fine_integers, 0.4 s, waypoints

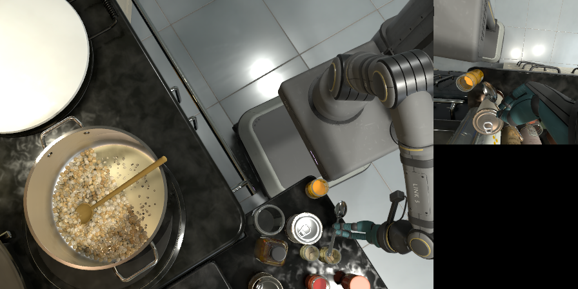R 239 286 132, 75 -53 -40, -26 32 -91, 0, tips 13 34 104, 18 45 105, 3 45 105. Camera 493 174 1209, -8 -17 -98, -90 44 0
23927,28556,13230,-9190,20454,-12663,0,1306,3399,10419,1791,4510,10472,330,4532,10472

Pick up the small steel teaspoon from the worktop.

24604,26047,14888,-4719,20727,-13947,0,1372,4330,10097,1736,3920,10230,353,4194,10315
